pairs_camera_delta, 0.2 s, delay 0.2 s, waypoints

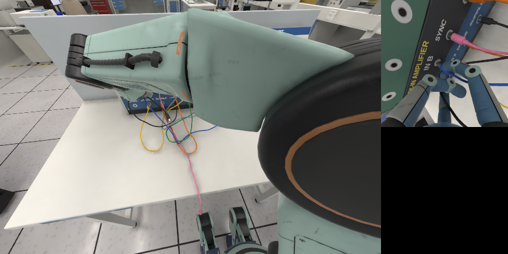R -184 -137 489, -1 -8 100, 0 100 8, 18, tips 0 29 108, 11 -1 144, -10 5 146. Base. Head -9 49. Camera 1276, 0 -66 -75

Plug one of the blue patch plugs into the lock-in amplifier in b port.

position x=-2 y=-3 z=+2 rotation rx=+0.4 ry=-0.3 rz=-0.2 grip=+11 thumb thumb_x=+0 thumb_y=+0 thumb_z=+1 index index_x=+8 index_y=+4 index_z=-1 middle middle_x=-8 middle_y=+4 middle_z=-1 | base forward=+0 left=+0 turn_left=+0.0 | head pan=-0.2 tilt=+0.0
